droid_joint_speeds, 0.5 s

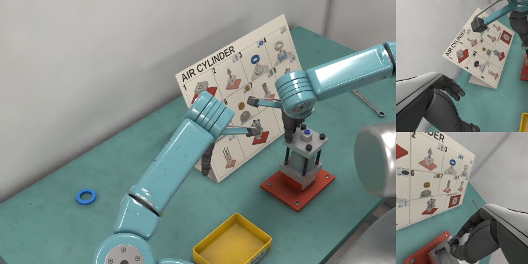R joints 148 6 -114 92 104 -97 129, 535 -68 171, 0 1 -100, 56 -83 -1, 10, tips 15 29 124, 16 64 125, 7 43 72. L joints 129 52 -77 113 88 -87 47, 526 191 231, 0 0 -100, -96 27 0, 63, tips 15 -8 125, 21 -86 126, 4 -86 126. Torso joints 152. Base. Camera -159 618 1005, 64 -39 -66, -52 -85 0

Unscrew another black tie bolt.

[-0.21, -0.25, -0.03, -0.67, 0.36, -0.51, 0.69, 0.98, 0.001, 0.012, -0.002, 0.000, -0.011, -0.001, -0.002, 0.001, 0.002, 0.01, 0.00, 0.00, 0.00, 0.01, -0.01, 0.00, 0.34, 0.000, 0.000, 0.000, 0.000, 0.000, 0.000, 0.000, 0.000, 0.000, -0.003, 0.000, 0.000, 0.000]
